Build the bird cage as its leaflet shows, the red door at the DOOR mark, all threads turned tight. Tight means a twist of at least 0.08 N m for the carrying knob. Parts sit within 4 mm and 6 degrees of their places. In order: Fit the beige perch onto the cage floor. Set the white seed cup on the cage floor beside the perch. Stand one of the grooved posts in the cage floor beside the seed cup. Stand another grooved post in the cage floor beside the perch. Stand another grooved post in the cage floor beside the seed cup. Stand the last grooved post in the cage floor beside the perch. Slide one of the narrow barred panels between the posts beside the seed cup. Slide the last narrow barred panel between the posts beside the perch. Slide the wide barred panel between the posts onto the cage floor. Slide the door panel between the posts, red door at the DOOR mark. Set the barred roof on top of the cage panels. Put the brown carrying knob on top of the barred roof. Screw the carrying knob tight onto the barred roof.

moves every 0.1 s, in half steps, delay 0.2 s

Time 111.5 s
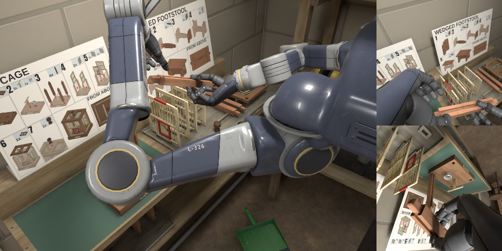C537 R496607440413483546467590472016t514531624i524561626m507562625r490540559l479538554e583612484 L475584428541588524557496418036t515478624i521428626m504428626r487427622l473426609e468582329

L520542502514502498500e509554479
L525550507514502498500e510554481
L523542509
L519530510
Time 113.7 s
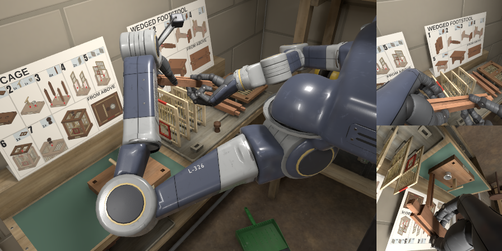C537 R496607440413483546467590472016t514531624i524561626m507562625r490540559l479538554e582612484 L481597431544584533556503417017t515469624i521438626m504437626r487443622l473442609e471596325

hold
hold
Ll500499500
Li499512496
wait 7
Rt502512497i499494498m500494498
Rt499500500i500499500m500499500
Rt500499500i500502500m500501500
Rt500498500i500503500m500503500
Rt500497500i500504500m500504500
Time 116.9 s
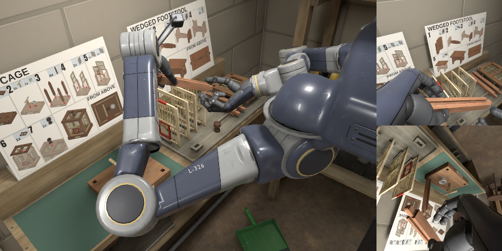C537 R506609435413483546467590472033t515523624i524571625m506571626r490540566l479539559e582614483 L481597431544584533556503417017t515469624i522438626m504438626r487444622l472442609e471596325

hold
Rt500502500m500498500 L490502497499506508500
Rt501509498i499496499m500495498r500500499l500500499 L477506493500512514500
Rt500503499i500499500m500498499r501500500l501500500 L459510489501522522500
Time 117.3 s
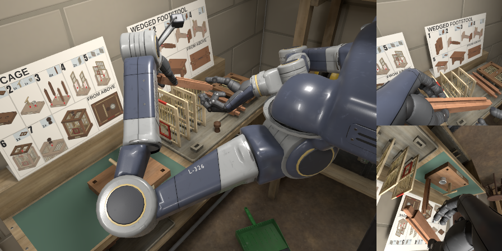C537 R506609435413483546467590472033t515523624i524571625m506571626r490540566l479539559e582614483 L481597431543584533555504417017t515469624i522438626m504438626r487444622l472442609e471596325

Rt501509498i500495499m500496498r500500498l500500499 L444514483502530530500
R498506496494504501500t500498501i500499501m500500501r500500501l500500501 L432518482501536538500e504514498
R493516491484508502500t500502500i500499500m500499500r499500500l500501500 L426520479501540542500e502508504
R486528486471512503500t501509498i499496499m500495499r500500498l500501498 L424522479503542545500e499506510
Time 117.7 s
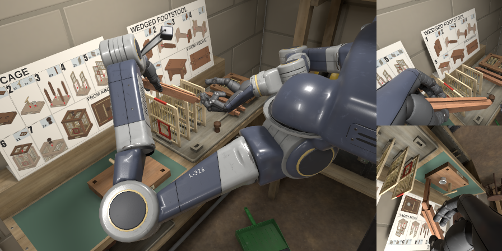C537 R506609435413483547467590472022t515530623i524567625m506567624r490540565l479539559e582614483 L469600428532591527537514408017t515469624i522438626m504438626r487444622l472442609e471599325

R480538484463518504500t500497501i501500500m500500501r500500501l501500500 L424522479503542545500
R474544481455522505500i500501501r500500501l500499501 L424522479503542545500
R472548479451524506500l500500501 L424522477503542545500
R472550479449526506500l500500501 L424522477503540545500
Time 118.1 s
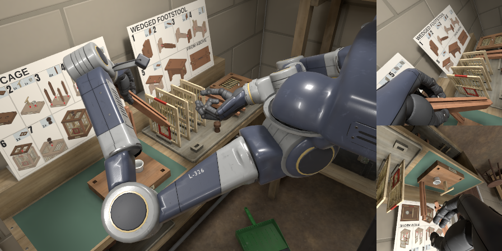C537 R502616432420493559461581456019t516532623i524566625m506565625r490540565l479539558e580621477 L451606423508597523501523403017t515469624i522438626m504438626r487444622l472442609e471601326

R472550479447526506500 L426522477501540544500
R472550479449524506500 L426524477501542544500e492488519
R472548481449524508500 L424526477501542544500e491486521
R472548481449526508500 L428540477501538542500e493496521
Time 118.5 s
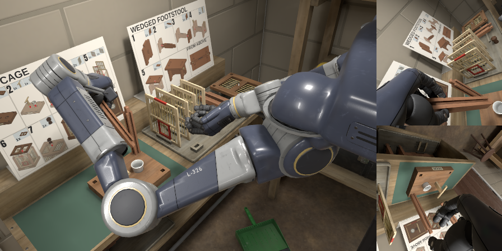C537 R495629428433516572447557437026t515526625i523567626m506567626r490540566l479539560e579632467 L432611419484595526464519409017t515469624i522438626m505438626r487444622l472442609e471602329

R472548483449524506500 L438558481502534536500e500510518
R474544483453522506500 L457574487503526527500e503522512
R477538487459520505500 L477578493502516516500
R485530490469514504500 L491566495499506508500
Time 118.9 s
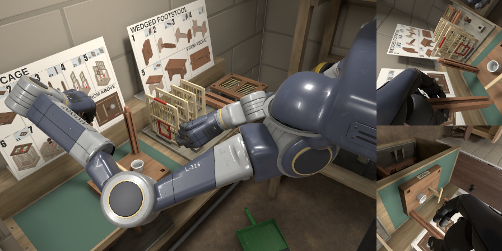C537 R489641424446542573432528433026t515526625i523567626m506567626r490540566l479539560e580640457 L416622414466588534437506422017t515469624i522438626m505438626r487444622l472442609e470602333

R491518493479510504500 L500544498500502504500
R498508496490504503500 L504522500
R502500500496500502500
hold
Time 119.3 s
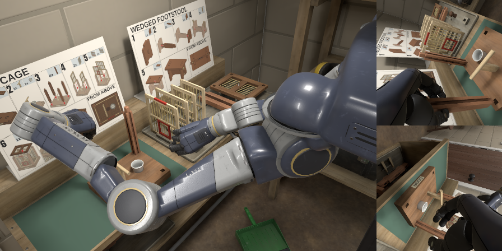C537 R485647422452555568424512436026t515526625i523567626m506567626r490540566l479539560e581644453 L414635414463586536433503426017t515469624i522438626m505438626r487444622l472442609e471608334

hold
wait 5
L504496498
hold
L504496500
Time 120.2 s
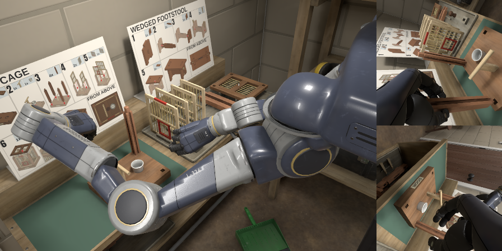C537 R485647422451556567424512436026t515526625i523567626m506567626r490540566l479539560e581644453 L414635414463586536433503426017t515469624i522438626m505438626r487444622l472442609e472608334

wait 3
L502500498
L502504498
L502506498
L502508498
L502510500
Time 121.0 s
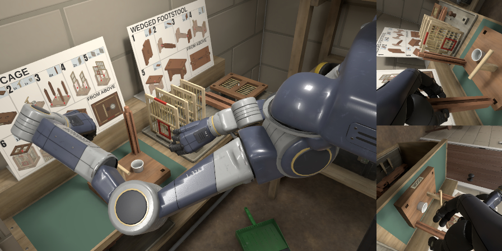C537 R485647422451556567424512436026t515526625i523567626m506567626r490540566l479539560e581644453 L413636414463586536433503426017t515469624i522438626m505438626r487444622l472442609e472609334

L502510500
L504508500
L504508500
L504508500
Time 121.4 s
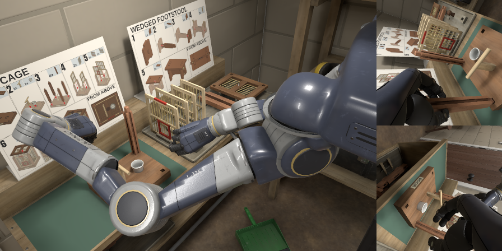C537 R485647422451556567424512436026t515526625i523567626m506567626r490540566l479539560e581644453 L413638414463586536433503426017t515469624i522438626m505438626r487444622l472442609e472610334

L504510498
L504510498
L502508500
L502508500
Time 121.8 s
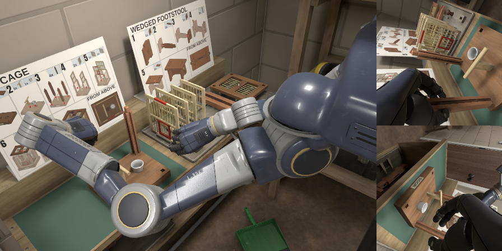C537 R485647422451556567424512436026t515526625i523567626m506567626r490540566l479539560e581644453 L413641414463586536433503426017t515469624i522438626m505438626r487444622l472442609e472611334

L504506500
L504504500
hold
hold
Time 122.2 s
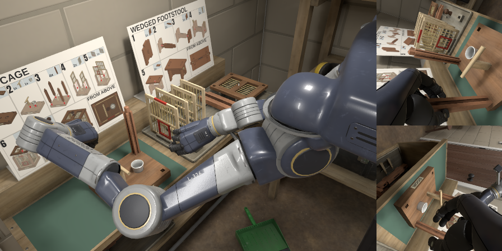C537 R485647422451556567424512436026t515526625i523567626m506567626r490540566l479539560e581644453 L413643414463586536433503426017t515469624i522438626m505438626r487444622l472442609e473612335

R512500514498500498500 Lt501485496i499509498m500506498
R526500531496500496500 Lt500496499i500502499m500502499
R542500551493498493500 L504500500t500501500i500499500m500499500r500499500l500499500
R556500569491498491500 Lt500502500i500498500m500498500r500497500l500497500
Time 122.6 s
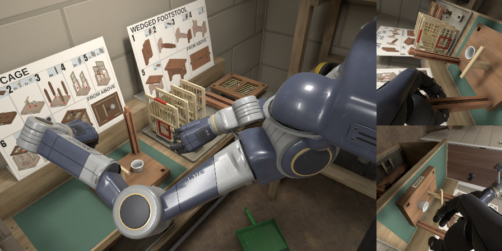C537 R487647424452557567425512435026t515526625i523567626m506567626r490540566l479539560e582644453 L413643414463585537433503426017t515470624i522438626m504437626r487444622l472442609e473612335

R569500585489498489500e576514521 Lt500503500i500497500m500497500r500496500l500496500
R574502593489498487500 L504496498t500504500i500495500m500495500r500494500l500494500
R575502596488498486500 L507488495t500507500i500491499m500492499r500489500l499487500
R577502596488498486500 L511478491t500505500i499493499l500488500
